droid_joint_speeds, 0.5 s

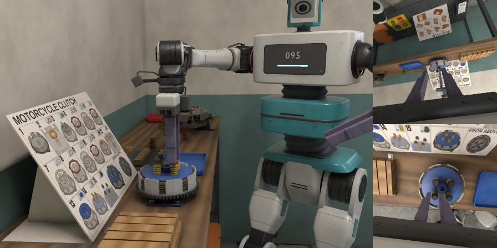R joints 93 14 -89 55 -89 93 102, 593 -117 936, 0 0 -100, -87 -49 0, 24. L joints 4 47 16 121 101 -82 -41, 415 216 997, 33 -80 -50, 92 38 0, 40. Torso joints 342. Base. Camera 1229 463 1196, -75 -63 -20, -64 77 -2

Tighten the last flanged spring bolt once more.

[0.06, 0.20, 0.03, 0.18, 0.03, 0.08, -0.08, 0.81, 0.00, 0.00, 0.00, 0.00, 0.00, 0.00, 0.00, 0.69, 0.000, 0.000, 0.000, 0.000]
